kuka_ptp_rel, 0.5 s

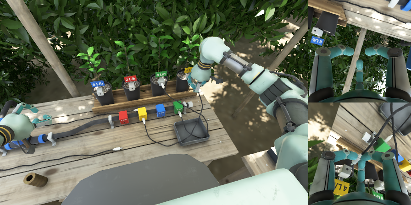R joints 60 47 -56 86 106 -117 -25, 555 -345 158, 8 0 -100, -10 100 -1, 6, tips 0 -14 132, 8 7 132, -3 8 131. L joints 2 48 2 126 60 -75 -1, 513 357 205, 81 -14 -57, -32 71 -63, 30, tips 0 23 133, 20 -12 132, -20 -11 133. Torso joints 472. Base. Camera 99 -17 682, 61 -15 -78, -23 -97 0

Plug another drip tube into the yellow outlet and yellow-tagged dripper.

R: PTP_REL {A1 3.25, A2 -5.15, A3 -0.88, A4 -10.63, A5 0.07, A6 -1.54, A7 -1.41}
R: GRIP(2.3)
